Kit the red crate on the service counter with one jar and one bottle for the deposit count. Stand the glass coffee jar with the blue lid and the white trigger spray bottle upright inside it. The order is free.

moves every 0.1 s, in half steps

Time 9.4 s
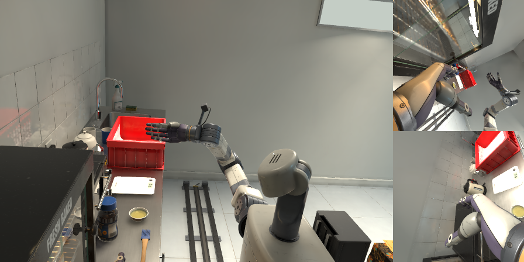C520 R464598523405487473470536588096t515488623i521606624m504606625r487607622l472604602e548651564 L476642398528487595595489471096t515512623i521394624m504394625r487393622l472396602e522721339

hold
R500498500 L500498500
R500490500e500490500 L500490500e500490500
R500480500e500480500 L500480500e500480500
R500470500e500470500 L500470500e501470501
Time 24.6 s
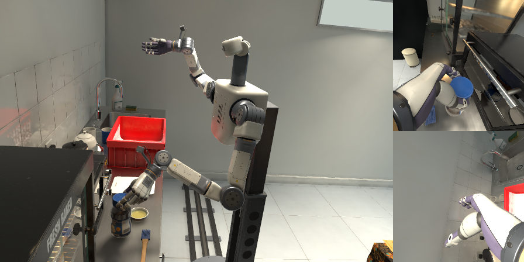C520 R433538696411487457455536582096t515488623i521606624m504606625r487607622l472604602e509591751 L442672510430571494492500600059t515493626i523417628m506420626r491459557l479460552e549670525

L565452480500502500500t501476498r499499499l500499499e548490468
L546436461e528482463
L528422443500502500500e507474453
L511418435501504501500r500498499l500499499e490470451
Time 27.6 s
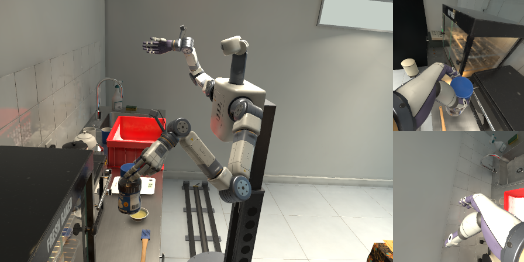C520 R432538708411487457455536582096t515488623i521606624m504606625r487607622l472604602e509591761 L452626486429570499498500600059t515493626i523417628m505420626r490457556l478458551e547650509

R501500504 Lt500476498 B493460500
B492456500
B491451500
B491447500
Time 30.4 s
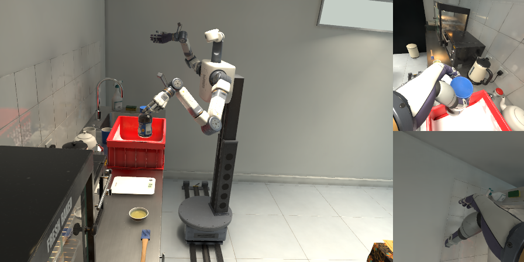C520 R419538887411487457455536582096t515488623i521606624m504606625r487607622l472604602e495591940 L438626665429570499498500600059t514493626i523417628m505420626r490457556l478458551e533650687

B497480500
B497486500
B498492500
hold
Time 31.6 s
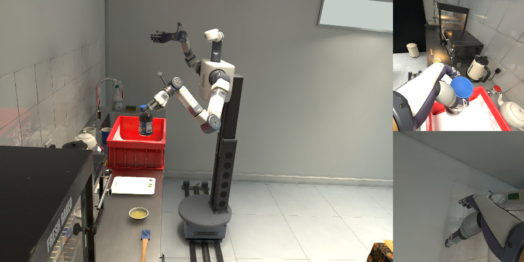C520 R419538891411487457455536582096t515488623i521606624m504606625r487607622l472604602e495591947 L438626670429570499498500600059t514493626i523417628m505420626r490457556l478458551e532650694

hold
L490496518
L476498538
L462506558t503476498
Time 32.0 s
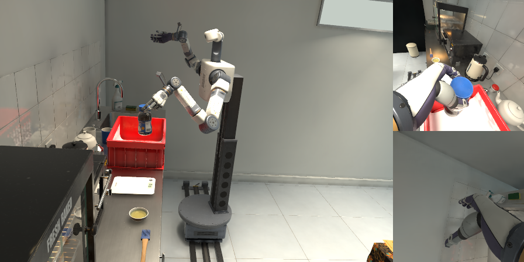C520 R419538891411487457455536582096t515488623i521606624m504606625r487607622l472604602e495591946 L435626675429571499498500600059t513493626i523417628m506420626r490457556l478458551e529650695

L452518568
L452542568
L459562558t501475497i500502499m500522493e489526534
L473580541e513530530
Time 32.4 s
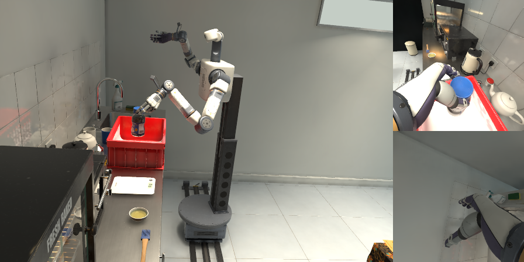C520 R418538892411487457455536582096t515488623i521606624m504606625r487607622l472604602e495591947 L425637688429571499498500600059t515493626i523418628m505420626r490457556l478458551e523655702

L486590526e530534527
L497596511t500473497i500503500m500524493e541534524
L500598506e544528521
L501596501e543524519
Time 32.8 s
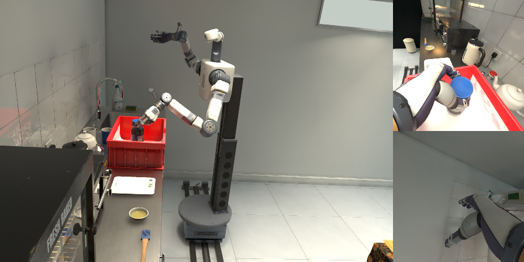C520 R419538891411487457455536582096t515488623i521606624m504606625r487607622l472604602e495591946 L424658690429571499498500600059t515493626i523418628m505420626r490457556l478458551e530661707

L501594501e537522519
L503578500e528516517
L501564501e521512515
L501542501e513508510
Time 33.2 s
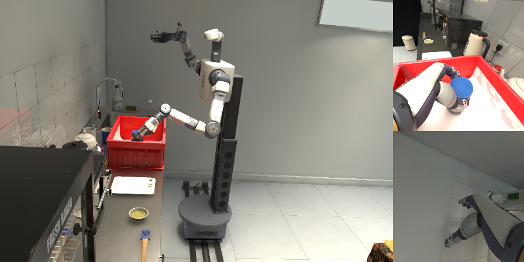C520 R419538891411487457455536582096t515488623i521606624m504606625r487607622l472604602e495591947 L423674690429570499498500600059t515493626i523418628m505420626r490457556l478458551e537665711

L503530503e510506507
L503512500
L503504500
hold
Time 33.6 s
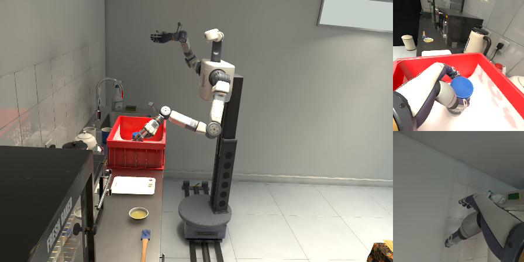C520 R419538892411487457455536582096t515488623i521606624m504606625r487607622l472604602e495591947 L424676690429570499498500600059t515493626i523418628m505420626r490457556l478458551e538666712

hold
hold
Lt499479498m500519495
L499502499t499493500i500501500m500506499
L499500499t500501500i500499500m500499500
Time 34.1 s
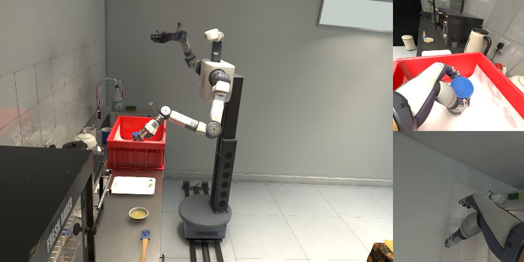C520 R419538892411487457455536582096t515488623i521606624m504606625r487607622l472604602e495591947 L424676690429570499498500600059t516494625i523419628m506421626r490457556l478458551e538666712

Lt500502500i500496500m500496500
L500498500t500504501i500497501m500495500
L500492500t499508500i500489500m500481500r500502504l500502504
L500470500t499509499i500490499m500485500r500501504l500501503
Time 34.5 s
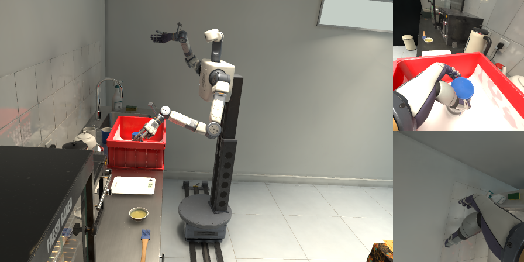C520 R419538892411487457455536582096t515488623i521606624m504606625r487607622l472604602e495591946 L424676690429571499498500600073t515501626i523413628m506412626r490458557l478459551e538666712

L499446499t499507498i500492497r500502507l501502506
L501426496499502499500t500501499i500496498r500500504l500500503e479482479
L503416489497502497500t500498500i500497499r500500504l500500503e477476469
L510412473493506493500i500497500r500500502l500500502e481466456
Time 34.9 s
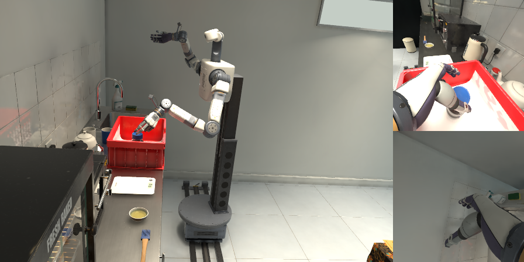C520 R419538892411487457455536582096t515488623i521606624m504606625r487607622l472604602e495591946 L424662689430571499499501600086t515505625i523404626m506402626r490459563l478460557e534663708

L515416456487510487500t500499500r500500502e488456446
L521420439483516483500
L525424429481518479500r500501501l501500501
L528428426480518478500r500501501
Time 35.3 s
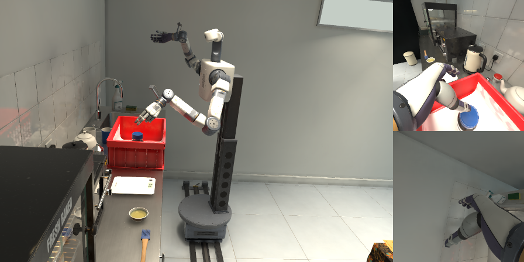C520 R419538892411487457455536582096t515488623i521606624m504606625r487607622l472604602e495591946 L428646678438578497510511599086t515504625i523403626m506402626r490459565l478460558e533652696

L529428422477518478500
L528430423477520478500l500501501e524428442
L528426423477520478500e522424446
L528430426480518478500e519428455
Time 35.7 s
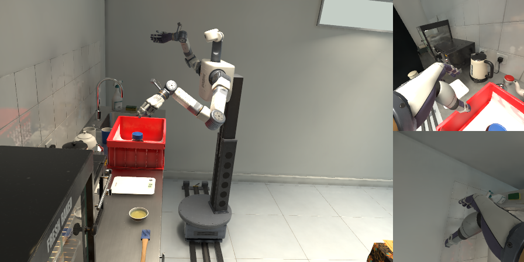C520 R419538892411487457455536582096t515488623i521606624m504606625r487607622l472604602e495591947 L435631661451587491526524593086t515504625i523403626m506402626r490460566l479461560e537638684

L526428425479518479500
L526430425479518479500
L528430426479518479500
L528430426477520478500
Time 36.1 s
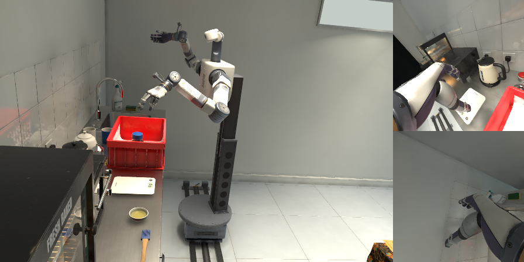C520 R419538892411487457455536582096t515488623i521606624m504606625r487607622l472604602e495591947 L441616645464592483543532585086t515504625i523403626m506402626r490460566l478461560e541624676

L528432426477520478500
L528430426479518479500
L526436430480516480500
L521448445483514483500
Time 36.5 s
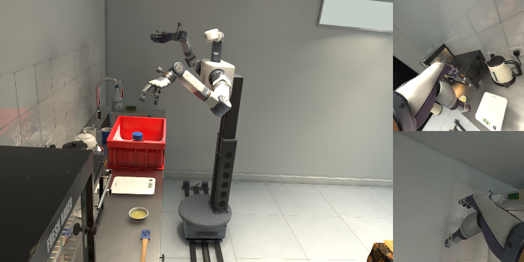C520 R419538892411487457455536582096t515488623i521606624m504606625r487607622l472604602e495591947 L447602630475593474559536573086t515504625i523403626m506402626r490460566l478461560e541613673

L514462460487510487500
L507480479493506493500
hold
hold
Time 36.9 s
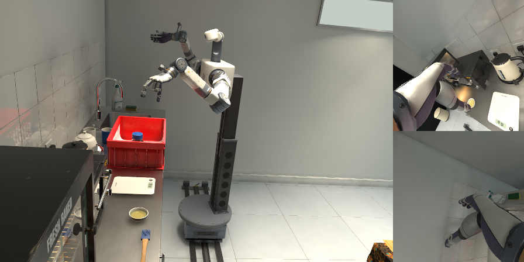C520 R419538892411487457455536582096t515488623i521606624m504606625r487607622l472604602e495591947 L449597624480593469564536567086t515504625i523403626m506402626r490460566l478461560e539610673

hold
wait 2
L499500499
hold
L497500500
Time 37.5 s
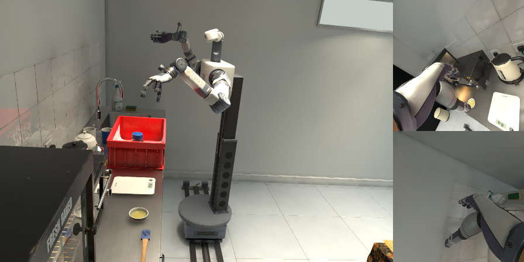C520 R419538892411487457455536582096t515488623i521606624m504606625r487607622l472604602e495591947 L449597624480593469564537567086t515504625i523403626m506402626r490460566l478461560e539610673

hold
hold
hold
B500499496
B500497490
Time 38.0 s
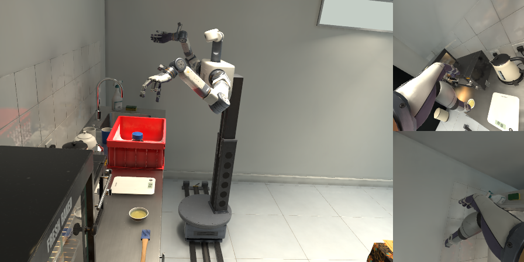C520 R420538892410487458456536582096t515488623i521606624m504606625r487607622l472604602e495591947 L448597625479593469565537567086t515504625i523403626m506402626r490460566l478461560e538610673

B499495482
B499494474
B499492466
B499489459
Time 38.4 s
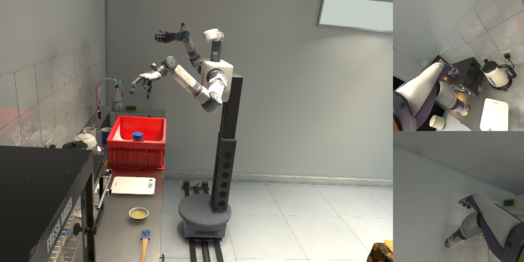C520 R426538906407487466463536586096t515488623i521606624m504606625r487607622l472604602e505591953 L432597637477593471570536561086t515504625i523403626m506402626r490460566l478461560e528610677

B499487453
B499485447
B499483441
B500481434
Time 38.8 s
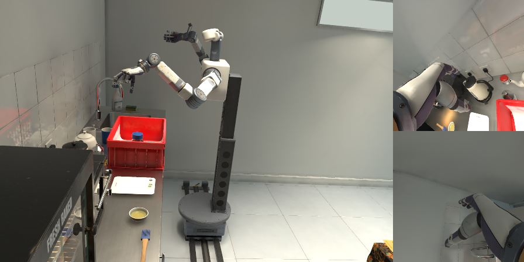C520 R442538932403487481478536590096t515488623i521606624m504606625r487607622l472604602e526591965 L403597665473593475579536549086t515504625i523403626m506402626r490460566l478461560e506610688

B502479430
B503478427
B503476422
B505475419
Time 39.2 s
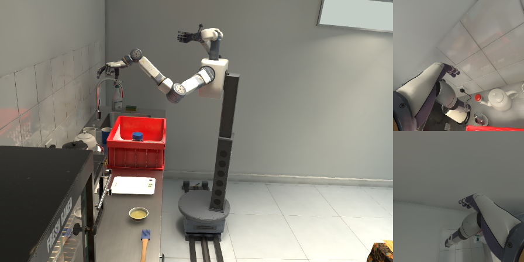C520 R467538963401487503498536593096t515488623i521606624m504606625r487607622l472604602e556591976 L370598712468593482588536530086t515504625i523403626m506402626r490460566l478461560e477610710

B508475418
B509475416
B510475415
B512475415
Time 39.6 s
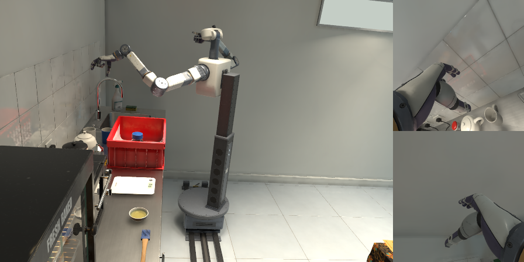C520 R501538991405487528521536591096t515488623i521606624m504606625r487607622l472604602e590591981 L345597772464593491593536507086t515504625i523403626m506402626r490460566l478461560e448610743

B514477416
B515478417
B516479418
B516482421
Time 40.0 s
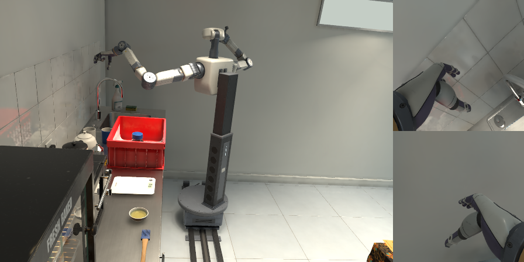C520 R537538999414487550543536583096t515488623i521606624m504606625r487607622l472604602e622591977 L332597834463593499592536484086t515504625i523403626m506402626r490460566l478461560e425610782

B516484424
B516486428
B515488435
B514489440
